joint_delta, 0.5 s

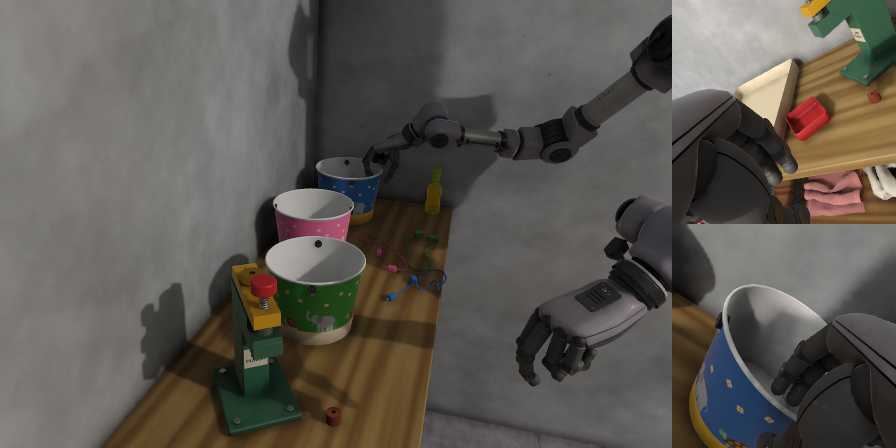R joints 15 35 79 12 -56 31, 563 -585 133, 14 -8 -99, 84 -52 16, 31, tips 15 24 124, 23 70 125, 5 70 125, -11 40 66, -27 38 59. L joints 20 8 102 6 -76 3, 598 318 193, 16 1 -99, -99 -3 -16, 26, tips 15 -27 124, 22 -68 125, 5 -67 125, -11 -40 66, -27 -38 59. Torso joints 536. Base. Camera 978 793 627, -19 -89 -41, -98 19 4

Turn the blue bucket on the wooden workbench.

R500500500500500500483t500509500i500492500m500491500r500500500l500500500 L500500500500500500501t500500500i500499500m500500500r500500500l500500500 B500500500
